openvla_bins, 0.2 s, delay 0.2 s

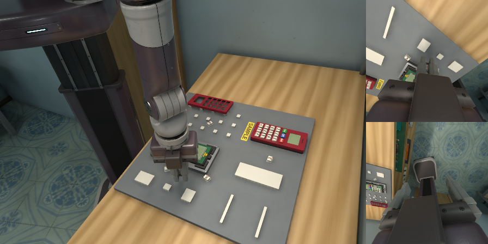R -463 1 511, 12 73 67, -99 9 9, 94. L -5 124 625, 12 74 67, -99 5 13, 10. Base. Camera 572, -12 -73 -67

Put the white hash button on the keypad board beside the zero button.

128 128 128 128 128 128 255 113 112 149 133 148 146 22 128 128 128
